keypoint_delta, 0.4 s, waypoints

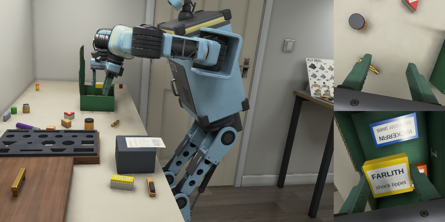R -296 323 1485, 0 100 0, -98 0 -19, 61. L -232 295 1231, -25 96 -7, -25 0 97, 56. Base. Camera 434, 2 28 96, 100 -9 0

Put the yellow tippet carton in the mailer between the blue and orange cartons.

R499531500495500499503499501 L500500500 B500500500
